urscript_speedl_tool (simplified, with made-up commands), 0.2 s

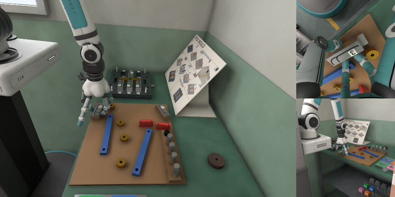R -176 470 587, 0 100 0, 100 0 -4, 38, tips 0 -26 147, 113 -36 129, 16 22 147, -16 22 147, -112 -36 130. Base. Camera 502, 4 56 83, 100 -8 0

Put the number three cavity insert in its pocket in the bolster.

speedl(in_tool([0.000, 0.000, 0.000, 0.00, 0.00, 0.00]), a=5)
rq_move(231)
set_thumb([0.000, 0.010, 0.000])
set_index([0.000, 0.000, 0.000])
set_middle([-0.011, -0.013, 0.000])
set_ring([0.011, -0.013, 0.000])
set_little([0.000, 0.000, 0.000])
set_base([0.000, 0.000, 0.00])
